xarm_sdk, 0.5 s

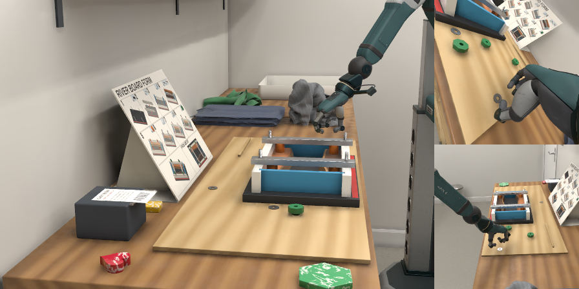R 343 -462 37, 1 -2 -100, 50 -87 3, 20, tips 17 22 106, 17 72 107, 6 43 74. Base. Camera 2313 -494 462, -96 -16 -23, -16 99 -1
arm.set_servo_cartesian([343.3, -461.8, 37.1, 178.5, 0.0, 30.0])
arm.set_gripper_position(181)
arm.move_thumb(16.8, 22.1, 106.3)
arm.move_index(16.7, 71.9, 107.4)
arm.move_middle(6.0, 43.4, 74.3)
base.move(0.0, 0.0, 0.0)

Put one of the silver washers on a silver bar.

arm.set_servo_cartesian([343.9, -461.7, 14.9, 178.6, 0.1, 30.1])
arm.set_gripper_position(184)
arm.move_thumb(16.9, 22.2, 106.1)
arm.move_index(16.4, 72.0, 107.4)
arm.move_middle(6.0, 43.4, 74.5)
base.move(-0.1, 0.0, 0.0)
